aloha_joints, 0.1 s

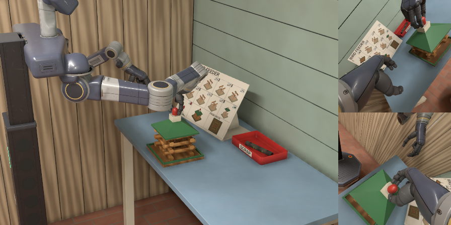R joints 27 86 -87 60 121 -81 -77, 535 -81 215, 0 0 -100, -29 96 0, 34, tips 15 23 124, 24 72 125, 6 72 125, -10 40 66, -21 39 60. L joints 56 58 -71 119 49 -87 27, 456 163 226, 0 0 -100, -94 35 0, 60, tips 15 -9 124, 24 -84 126, 6 -85 126, -10 -40 66, -21 -39 59. Torso joints 601. Base. Camera -254 -1771 1021, 38 84 -40, 91 -41 1
[0.973, 1.018, -1.239, 2.073, 0.862, -1.517, 0.470, 0.63, 0.015, -0.009, 0.124, 0.024, -0.084, 0.126, 0.006, -0.085, 0.126, -0.010, -0.040, 0.066, -0.021, -0.039, 0.059, 0.470, 1.499, -1.516, 1.043, 2.108, -1.417, -1.347, 0.35, 0.015, 0.023, 0.124, 0.024, 0.072, 0.125, 0.006, 0.072, 0.125, -0.010, 0.040, 0.066, -0.021, 0.039, 0.060, 0.601, 0.000, 0.000, 0.000]

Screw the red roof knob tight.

[0.974, 1.017, -1.240, 2.075, 0.861, -1.516, 0.470, 0.63, 0.015, -0.009, 0.124, 0.024, -0.084, 0.126, 0.006, -0.085, 0.126, -0.010, -0.040, 0.066, -0.021, -0.040, 0.059, 0.300, 1.505, -1.501, 0.790, 2.113, -1.689, -1.725, 0.36, 0.015, 0.023, 0.124, 0.024, 0.072, 0.125, 0.006, 0.072, 0.125, -0.010, 0.040, 0.066, -0.022, 0.039, 0.059, 0.602, 0.000, 0.000, 0.000]
